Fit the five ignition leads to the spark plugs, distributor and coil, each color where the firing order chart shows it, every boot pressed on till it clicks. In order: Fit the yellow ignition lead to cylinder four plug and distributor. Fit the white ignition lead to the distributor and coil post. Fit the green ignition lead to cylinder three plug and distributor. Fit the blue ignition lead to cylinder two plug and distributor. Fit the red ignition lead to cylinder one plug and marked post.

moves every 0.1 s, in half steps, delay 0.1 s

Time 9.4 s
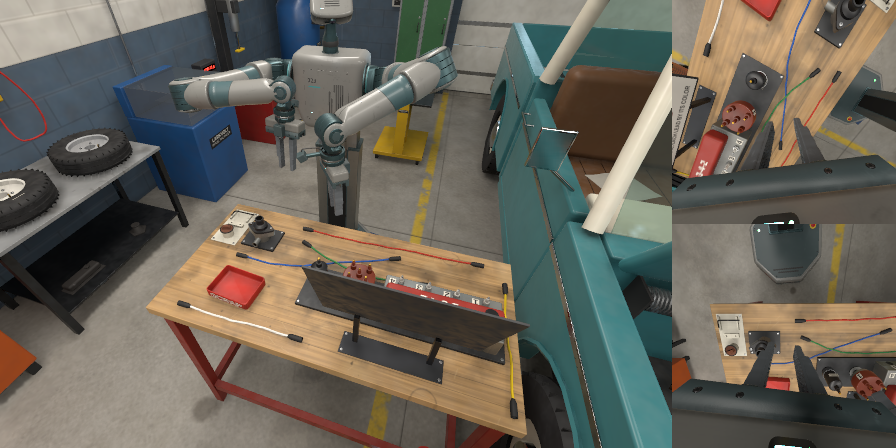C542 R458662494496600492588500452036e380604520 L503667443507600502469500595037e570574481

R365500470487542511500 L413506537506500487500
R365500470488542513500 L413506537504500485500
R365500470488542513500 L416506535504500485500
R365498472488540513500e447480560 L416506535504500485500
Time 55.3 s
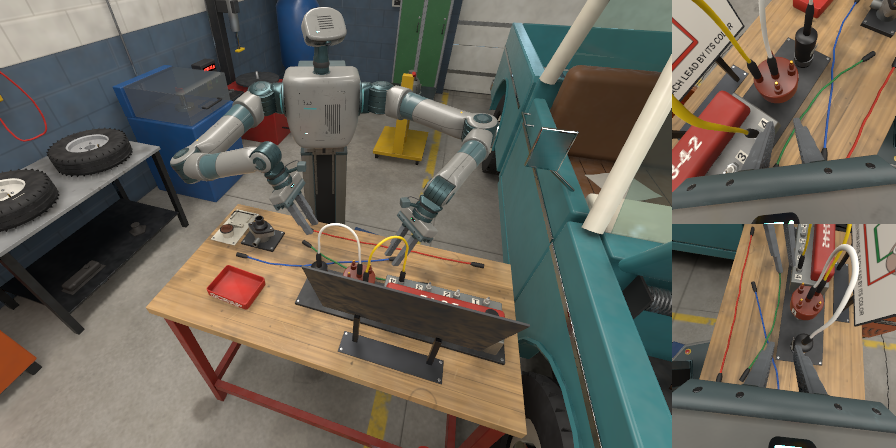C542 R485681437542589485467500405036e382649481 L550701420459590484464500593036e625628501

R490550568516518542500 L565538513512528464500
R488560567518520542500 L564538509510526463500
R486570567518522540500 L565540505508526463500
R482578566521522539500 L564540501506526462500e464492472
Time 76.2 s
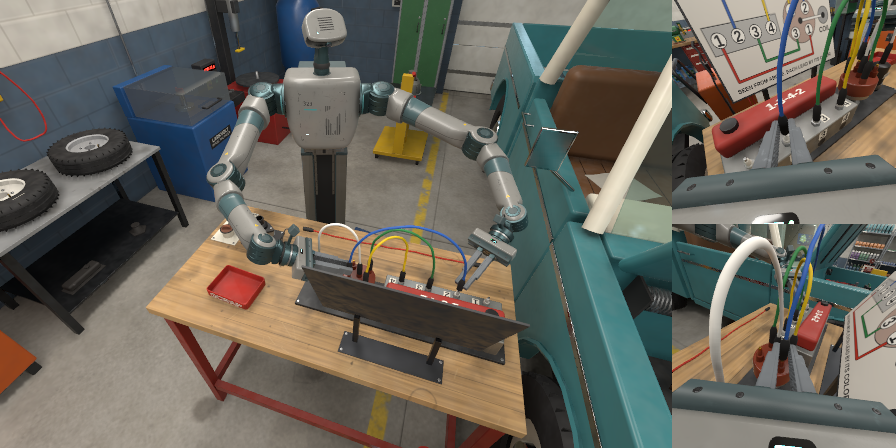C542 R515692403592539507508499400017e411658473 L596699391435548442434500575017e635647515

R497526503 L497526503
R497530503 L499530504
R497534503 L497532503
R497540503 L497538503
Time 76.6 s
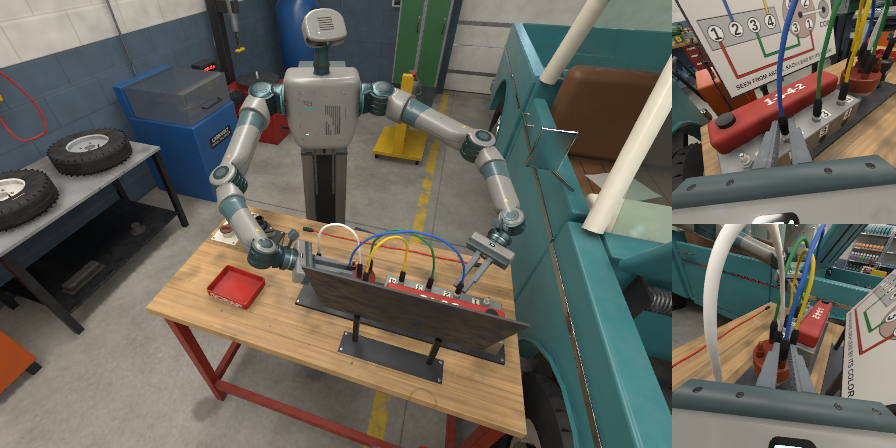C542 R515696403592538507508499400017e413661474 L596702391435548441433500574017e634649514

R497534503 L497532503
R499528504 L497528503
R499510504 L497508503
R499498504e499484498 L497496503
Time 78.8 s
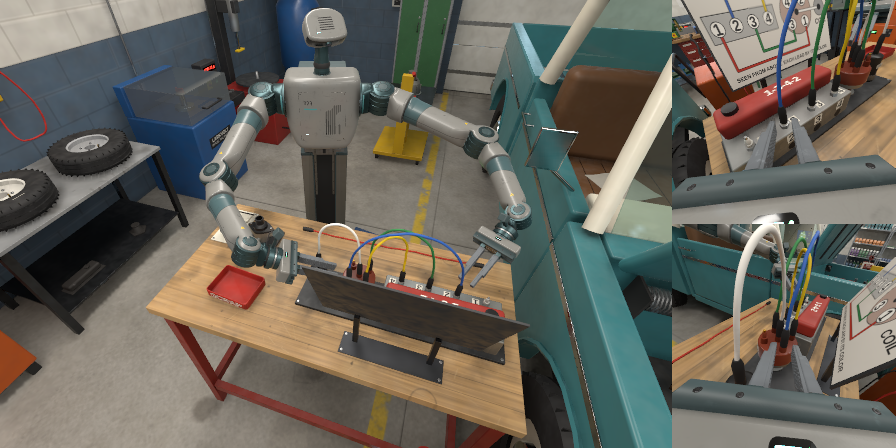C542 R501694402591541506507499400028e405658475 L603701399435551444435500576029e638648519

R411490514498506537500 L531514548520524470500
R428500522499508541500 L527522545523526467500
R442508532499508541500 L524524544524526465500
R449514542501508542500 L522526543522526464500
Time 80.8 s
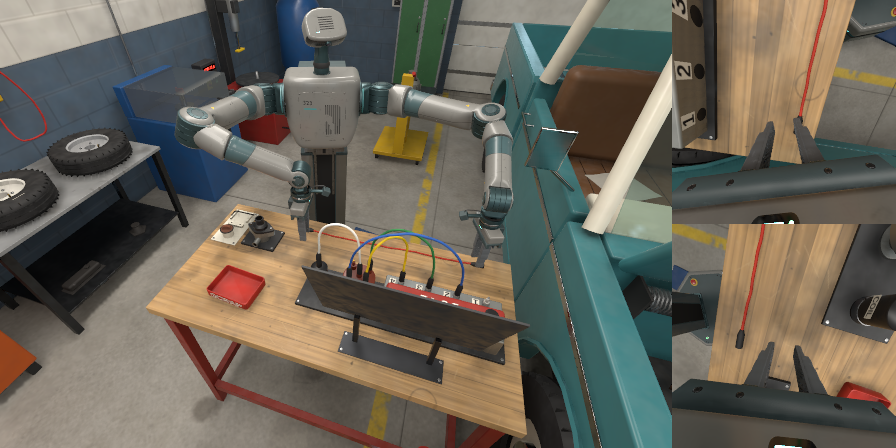C542 R475715465497600500481500402036e398612474 L628718433509600499502501600036e636625514

R496522598511510544500 L523508531496524460500e501488502
R497520588511510544500 L522510527496524460500e499486502
R496518578511510542500 L519510522494526461500e500496500
R499516566512510540500 L518512519493524463500e500508500
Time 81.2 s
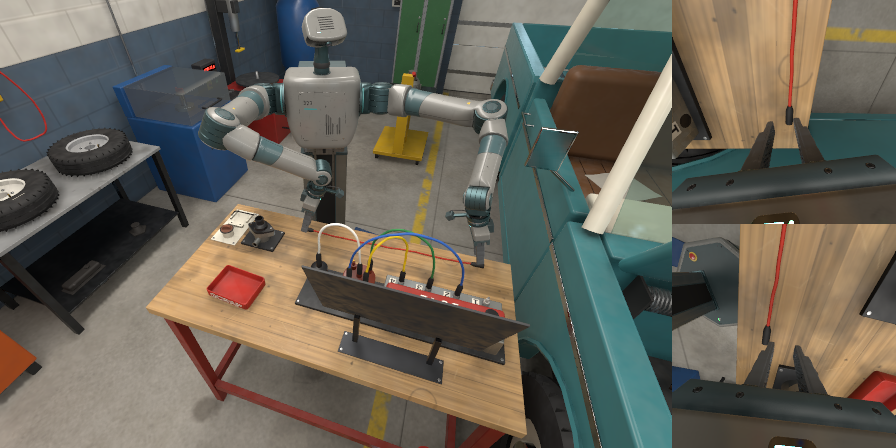C542 R474719480472596507476500403036e418611470 L632720438531595494516500599036e638623516

R498518553511508536500 L517512515492522467500e502520501
R499518541509506529500 L516512510493516473500e503524503
R500512525506504518500 L511508505496510484500e503520503
hold
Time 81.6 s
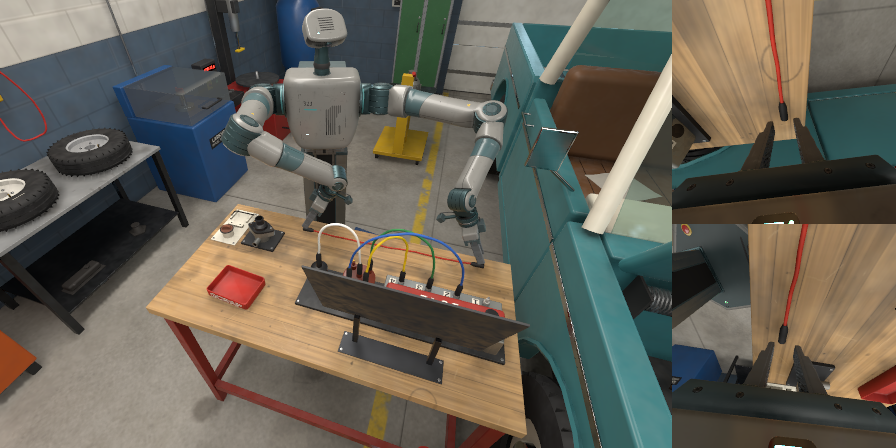C542 R474722488456589513472500404036e434615469 L635722440546588487527500596036e639625517

R497502505
hold
hold
hold
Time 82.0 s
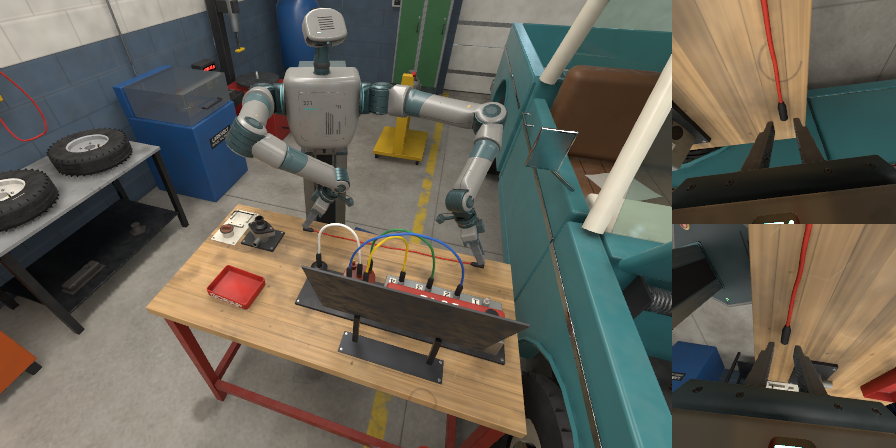C542 R474723489452587514471500404036e437617469 L635723440548587485529500596036e639626518

hold
hold
R500500500
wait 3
R499516504 L499516502
R499534504 L499534502
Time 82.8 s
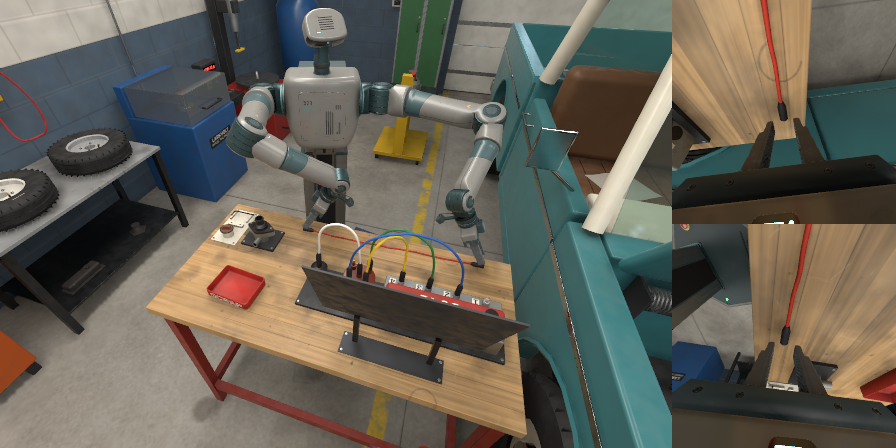C542 R475723489452587514471500404036e437617469 L636723440548587485529500596036e639626518

R499548504 L499546502
R499548502 L499546502
R499534502 L498530501
R498516501 L497514503
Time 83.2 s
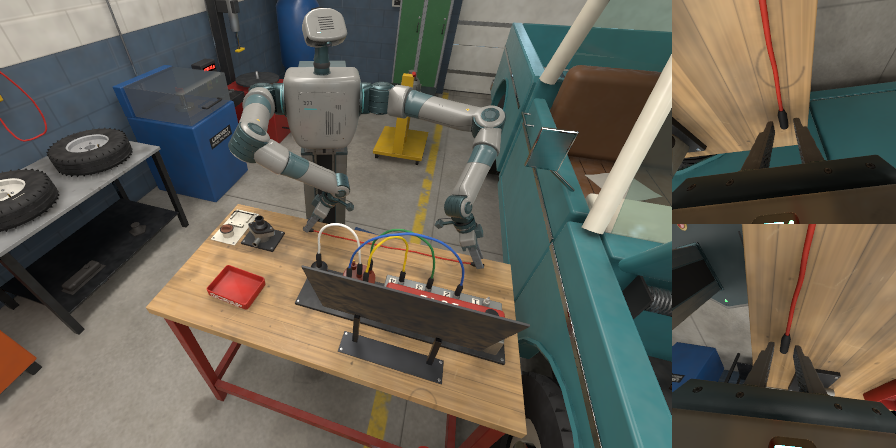C542 R475729489452587515471500404036e438622468 L636729440548587486529500596036e638629516

hold
hold
hold
R499500502500500500464 L499498502500500500464
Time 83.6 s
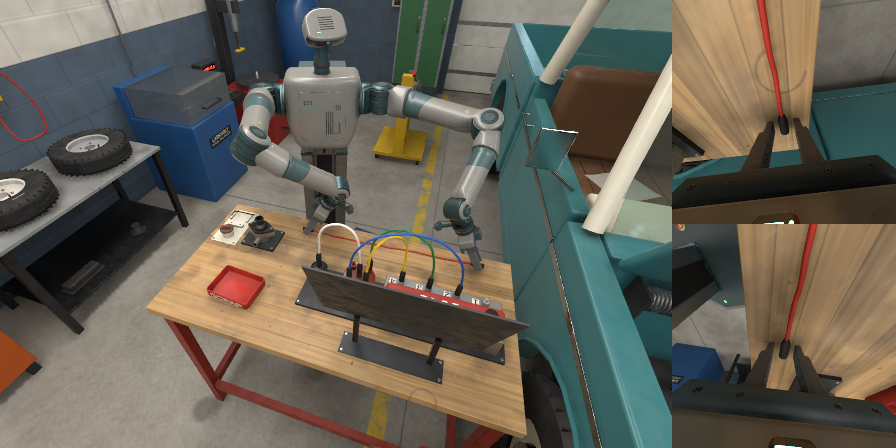C542 R475732489452587514471500404036e439623468 L636731440548587485529500596036e638630516

hold
hold
R498498501
R499488502499502498500 L498486499499498502500
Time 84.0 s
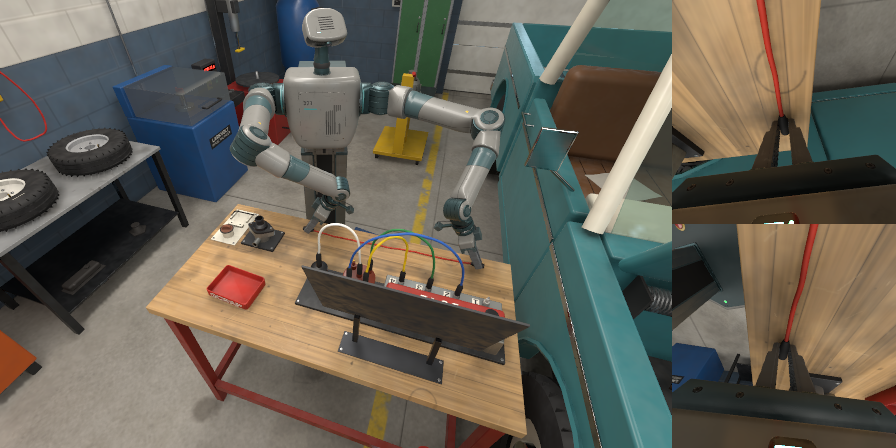C542 R475732489452587515471500404017e439624468 L636732440548587485529500596017e638630516

R502472501497506495500 L495470495500496506500
R509458498495514488500 L493458486503490513500
R516456494493522480500 L491458479506482522500
R523458492489528472500 L488462474508476531500
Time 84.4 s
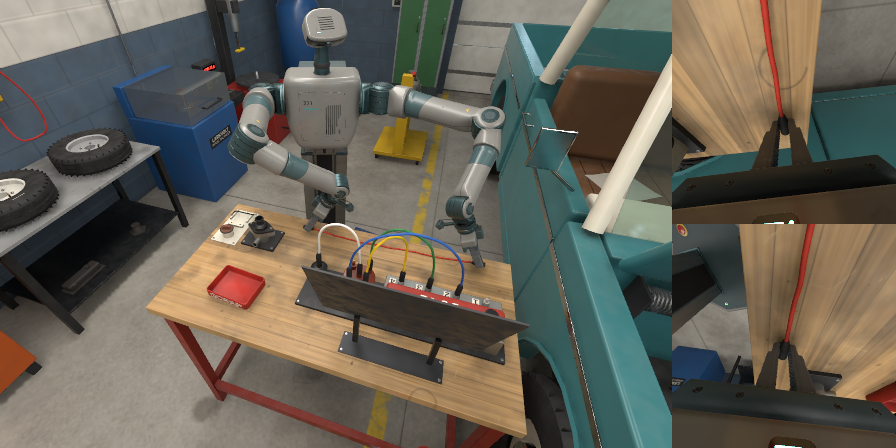C542 R476729489455588515468499405017e437621468 L636728439545588487527501596017e638629516

R528460489487530470500 L485466469507472535500
R533458484484530467500 L484466467504470538500
R538458481482530468500 L484466467502470538500
R543456478480530468500e450464509 L482466466502470538500
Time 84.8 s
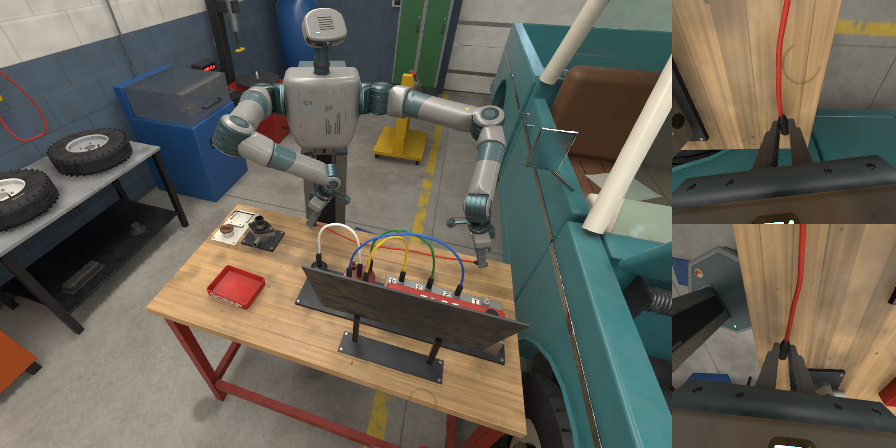C542 R480722487472595514453499412017e426615469 L634723434530595496512500599017e636628514

R545456473479530470500e460466510 L482466466500470539500
R548454469479530470500e462464511 L480466466498470539500
R549454465477530469500 L480466466496470538500
R550454460475530470500 L480464466494470538500
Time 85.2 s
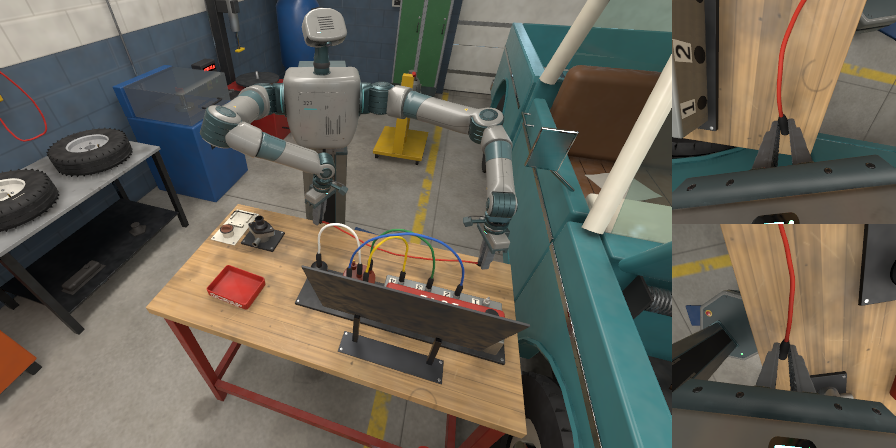C542 R487715483491599506439499421017e419609470 L632718428508600500495500600017e634628511

R551454456474532472500 L482464466492470537500
R550454451472532474500 L482466468492470537500
R549454447471530476500 L482466468490470537500
R549454443469530475500 L482466466488470536500
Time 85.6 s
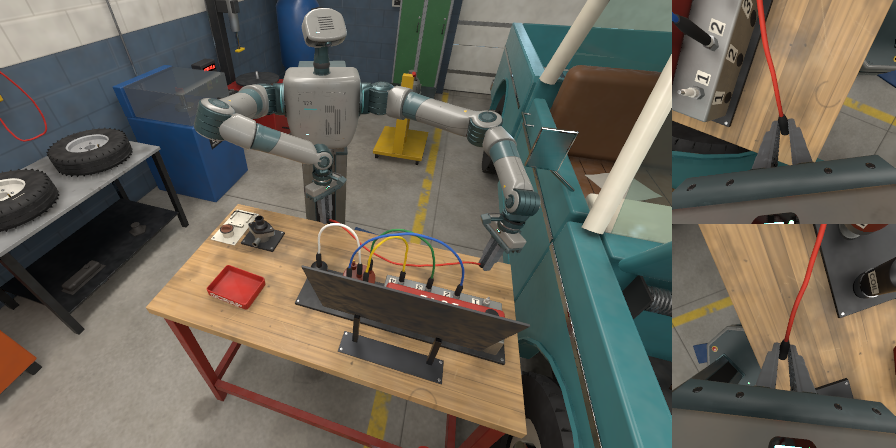C542 R496708475506600492426500433017e415604472 L629713422487599497478500597017e632630509

R548454438469530477500 L481464464486470536500
R544456435468530479500 L481466464486470536500
R543458431468530481500e527490499 L481466462484470535500
R540458428466530480500e533494499 L481466462482470535500
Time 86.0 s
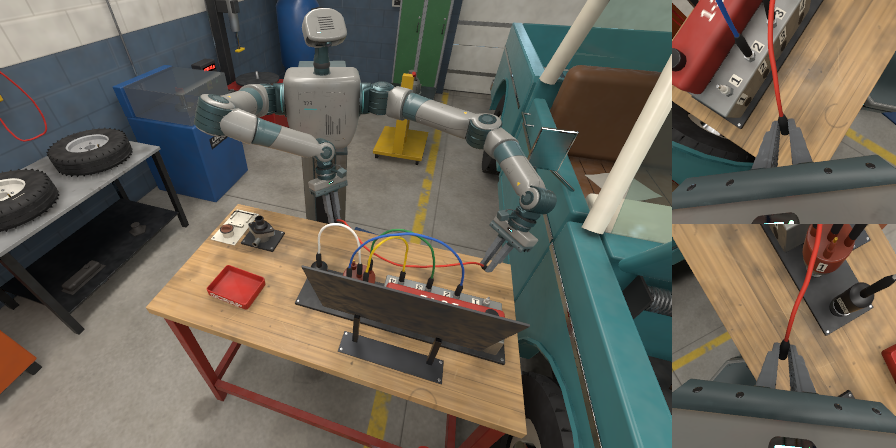C542 R503702467515596476416500445017e416601472 L626708417470595488463500593017e633632509

R537460423465532482500e540500496 L482466458480470534500
R532462420463532484500e541506494 L483466456479470534500
R530466419462532486500e545510494 L481468454477470533500
R524470417462528488500e549512495 L482468452475470531500
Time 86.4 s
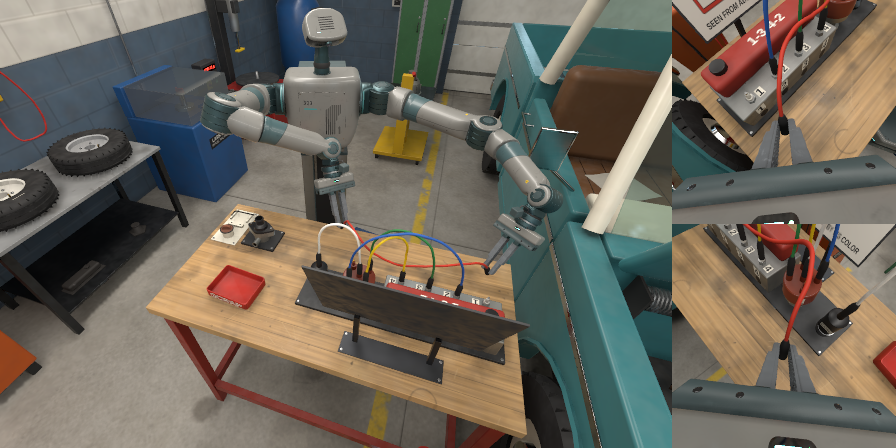C542 R511694453518587454407500463017e422600472 L623703409455584471446500584017e634635512

R522472417461524490500 L482470450475470531500
R518474416463518490500 L482470445473470530500
R514478417463512492500 L483472446471470530500
R511482414461506492500e523532492 L482474443472470528500e507528514
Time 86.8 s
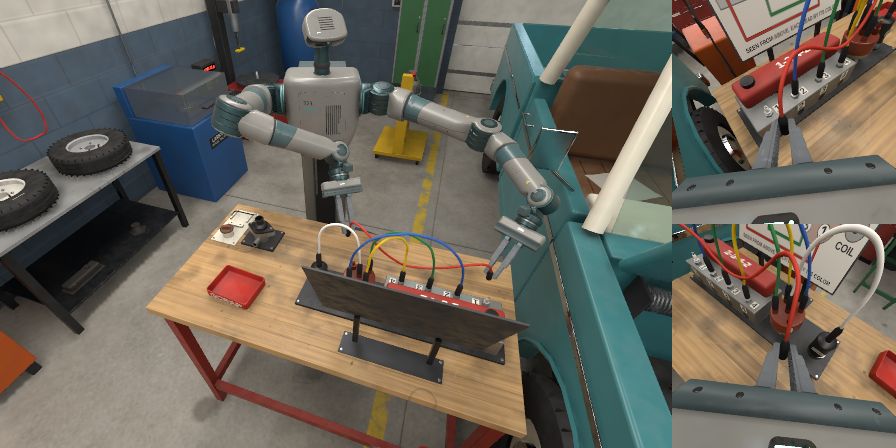C542 R515690439515574434403500477017e429602471 L621698400448570452433500574017e637639516

R509484411459502491500e519536493 L481476441473468524500e503528513
R509488413463500492500e517538492 L480480443476470519500
R507492419471500494500e510536492 L479486447482476512500
R504496437480500497500e510528494 L482490460490484508500
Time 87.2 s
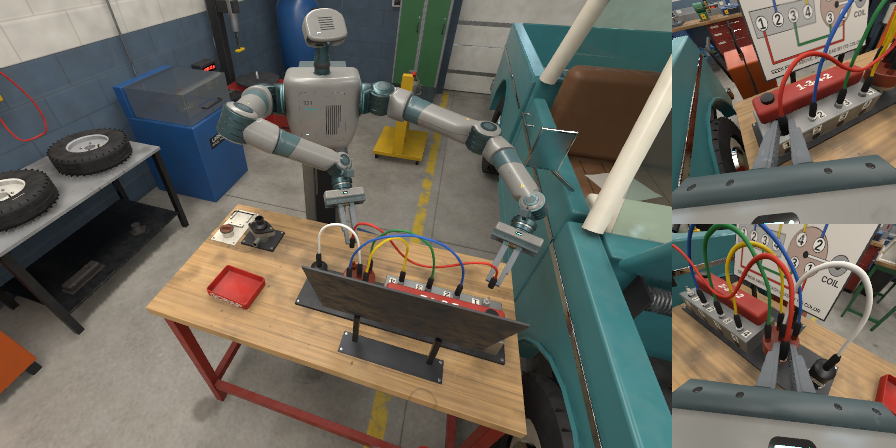C542 R517688424516558420402500480017e432607470 L618695390449555434421500561017e639643519

R502498463 L488494476
hold
hold
R499496504498500499500
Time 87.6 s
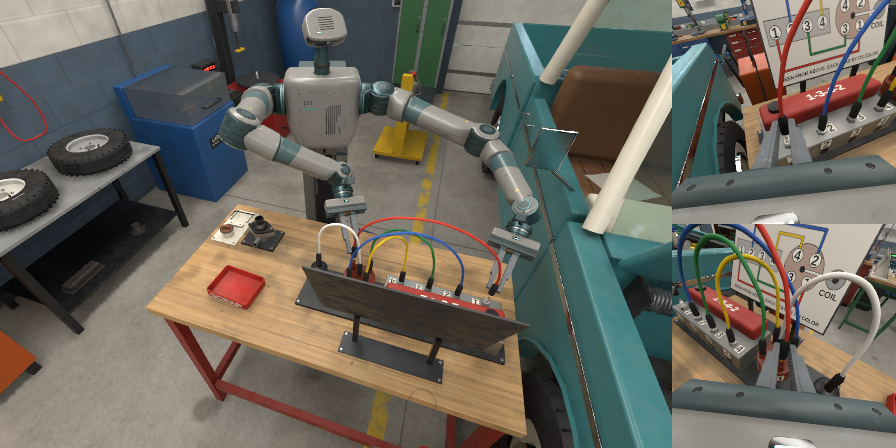C542 R518688415517550415402500480017e433611469 L616694385452550428417500555017e637645517

hold
hold
R498498501
hold
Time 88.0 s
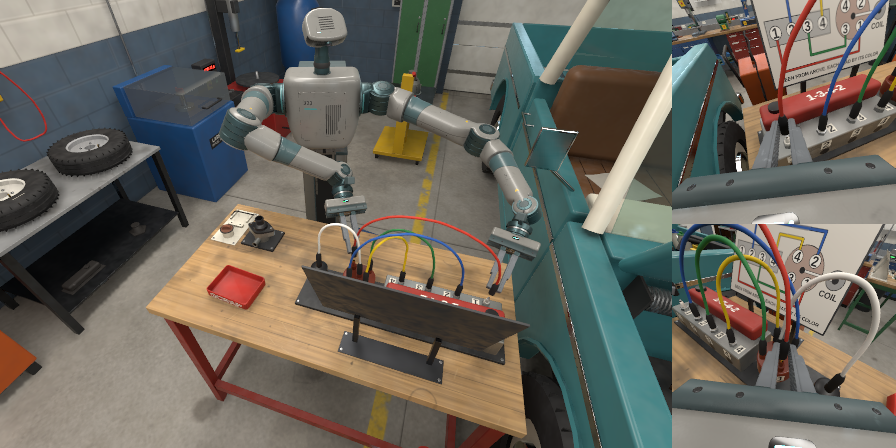C542 R518688416517550415402500480017e433611469 L616694385452550428417500555017e637645517

hold
R498508499 L495506503498500499500
R499518496498500499500 L493518502496500501500
R499524496 L493526502
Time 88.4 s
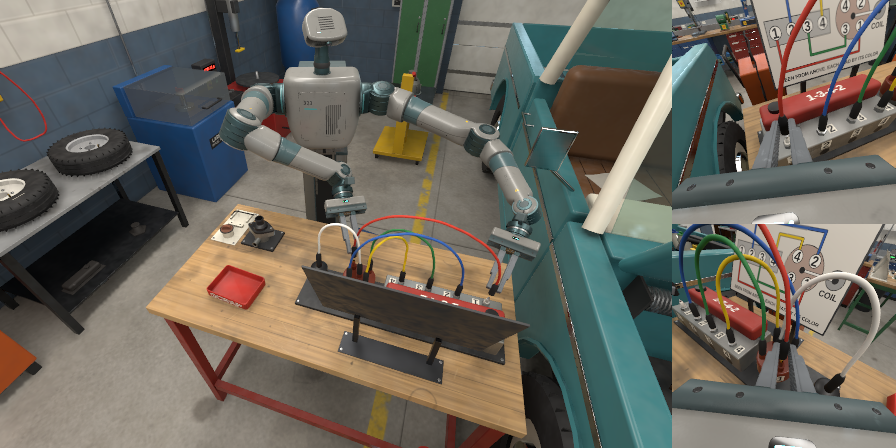C542 R518688415517550415402500480017e433611469 L616694385452550428417500555017e637645517

R499526498 L496526501
R498524501 L497524503
R498524501 L497522503
R497526503e509520498 L497526503
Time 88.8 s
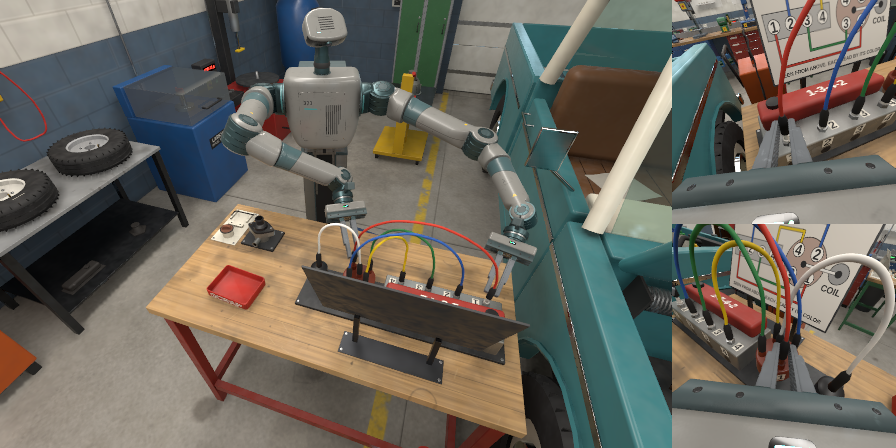C542 R518692415517549415402500480017e434615469 L616699384452548427417500555017e637648517

R497530503 L497528503
R498534501 L497534503
R499538502 L497538503
R498532501502500501500 L497534503
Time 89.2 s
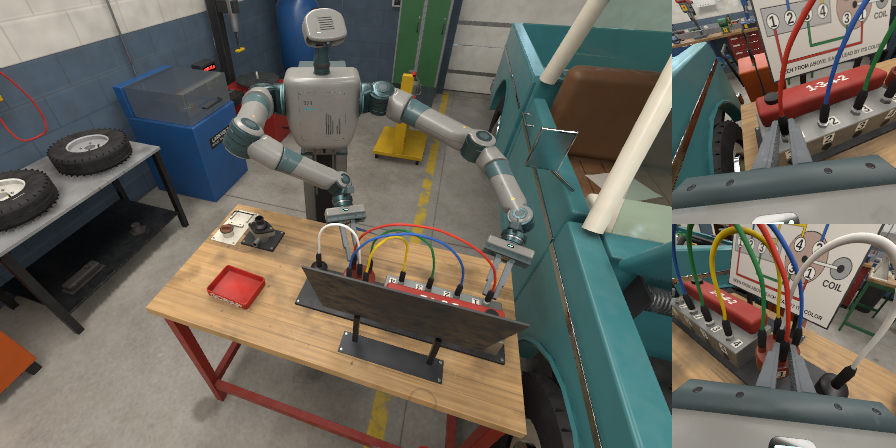C542 R518696415517548414402500480017e435618468 L616703385452547426417501555017e636652517

L495530503
R498510501 L495510503
R498496501 L495496503
R498494501 L497494503
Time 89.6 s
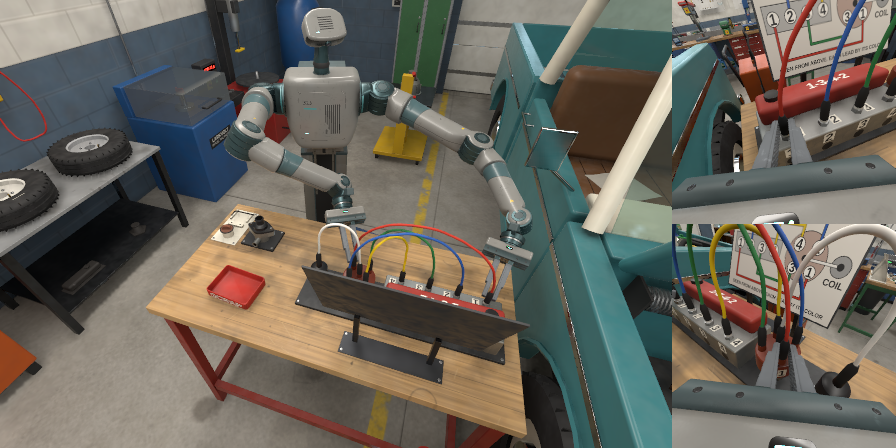C542 R518697415517546413402500480017e435620468 L616704385452546426416501555017e635653516

hold
R498496501 L497496503
R498498501 L497498503
R498500501
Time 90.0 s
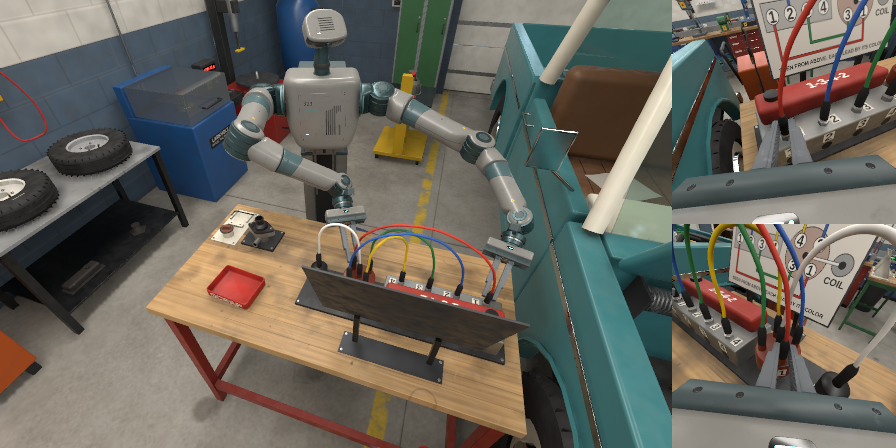C542 R518697415517549414402499480017e434619468 L616704384452548427417500555017e636652517

Re508498500
hold
hold
hold
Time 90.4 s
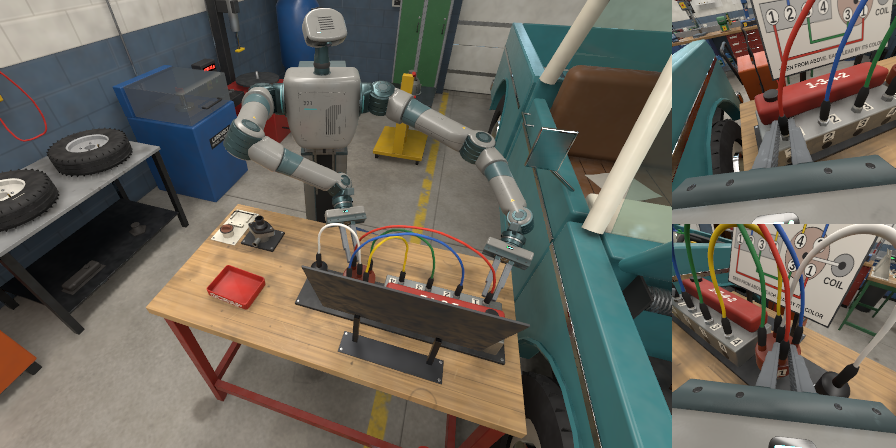C542 R518697415517549414402500480017e435619468 L616704384452548427417501555017e635652517

hold
R498500501500500500511 L497500503500500500512
hold
L497498503
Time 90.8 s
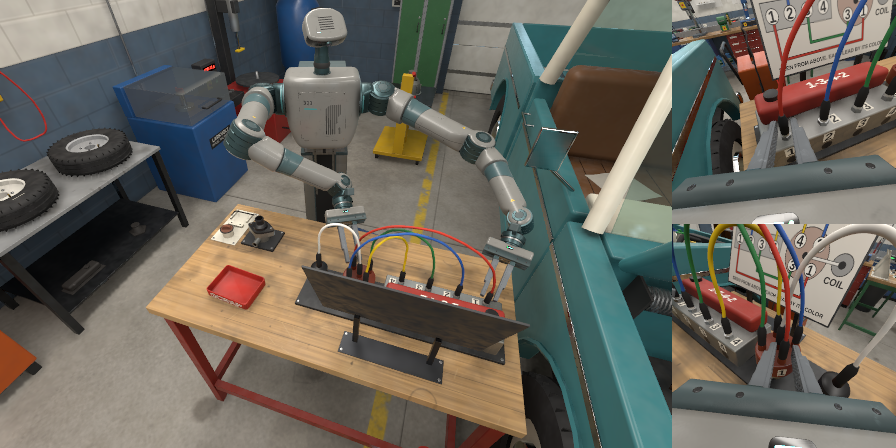C542 R518697415517549414402500480028e435618468 L616704385452548427417500555029e635652517

hold
R496492514 L501490511
R493484533 L510486523
R488470559 L521474545
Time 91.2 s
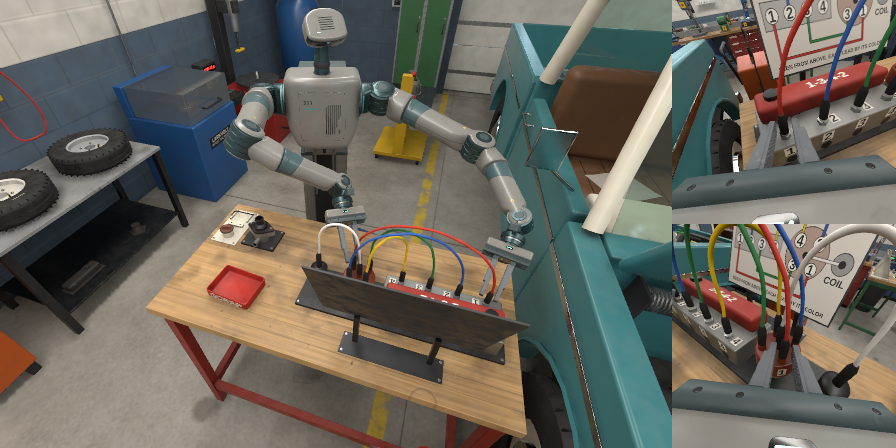C542 R518697415517549414402500480028e435618468 L616704385452548427417500555029e636652517

R488454584e499466504 L530462566
R491434595 L518446581
R500418593 L489432586
R504416578e513442512 L459424584
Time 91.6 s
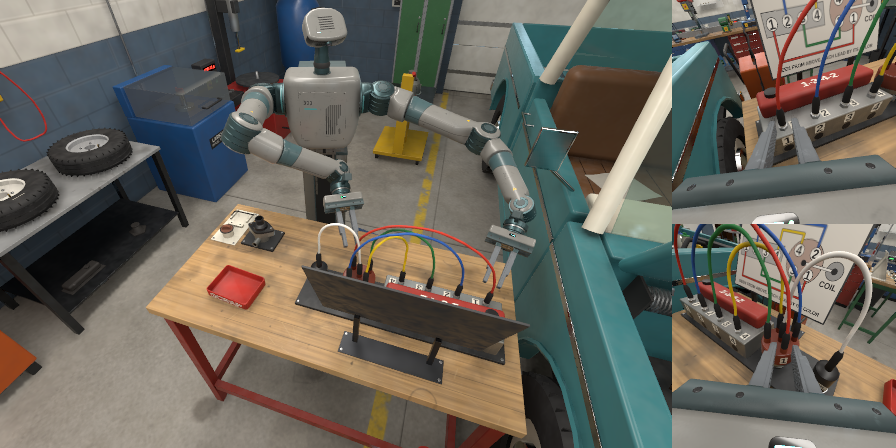C542 R517689428517549414402500480028e434614469 L620698395452548427416501555029e642648526

R505430557e517446513 L439420579
R502452538e512462509 L434420576
R501472521e507482504 L436424570
L442436561
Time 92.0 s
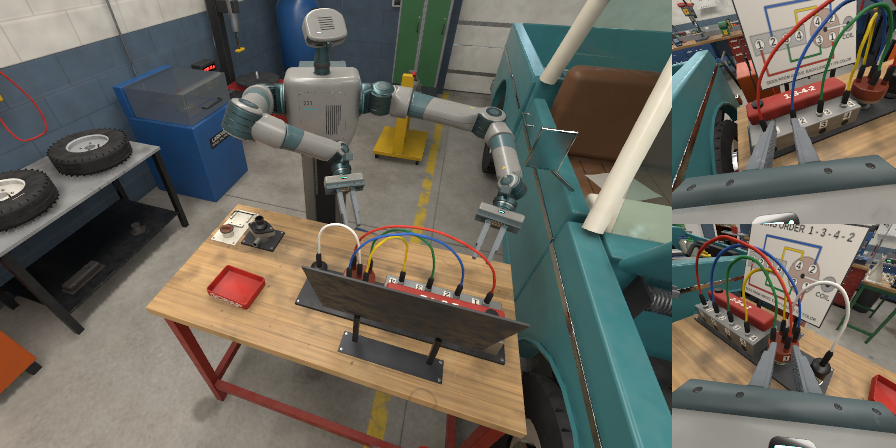C542 R518679437517549414402500480028e436605471 L611686408452548426416501555029e650639540

L454448548
L468466533
L483478518
hold
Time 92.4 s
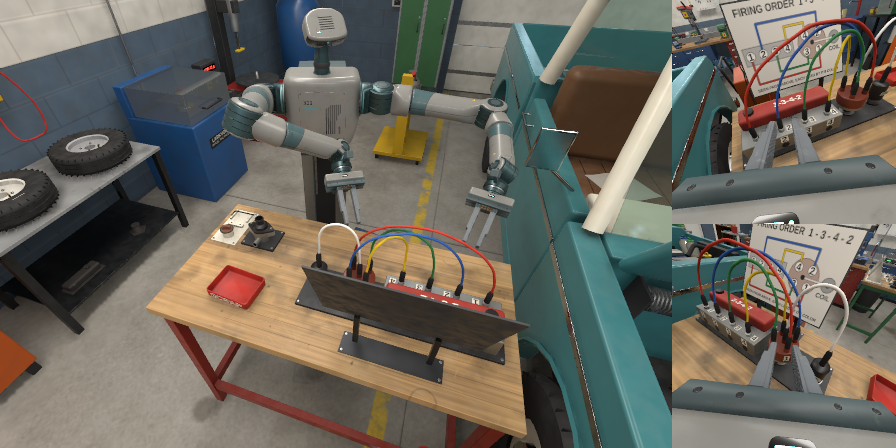C542 R518678438517549414402500480028e436604471 L605678415452548427416501555029e653633547

hold
L495496503
hold
hold
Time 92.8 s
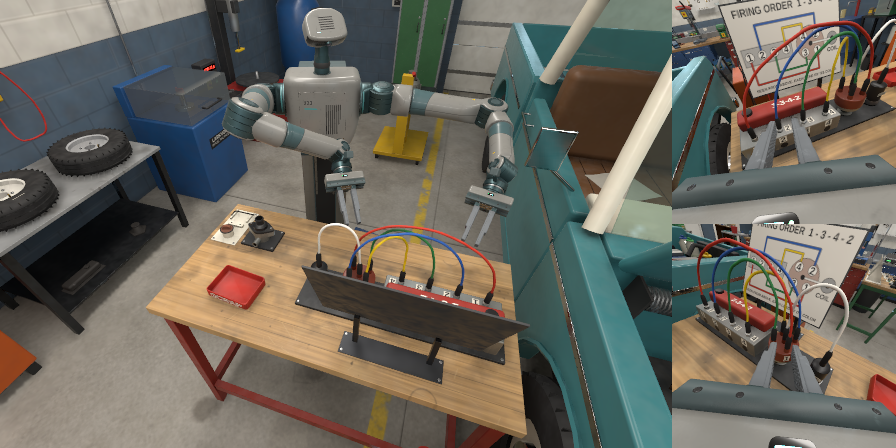C542 R518678438517549414402499480028e436604471 L604677415452548427417500555029e653633548

hold
hold
hold
hold
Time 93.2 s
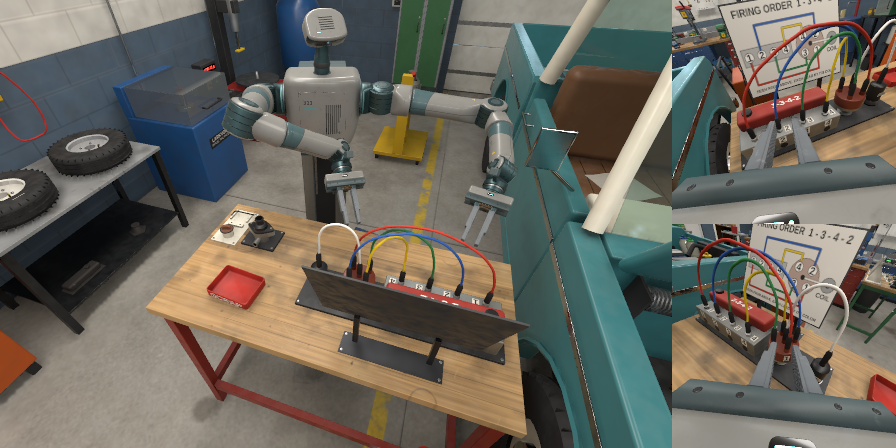C542 R518678438517549414402499480028e436604471 L604677416452548427417500555029e653633548

done
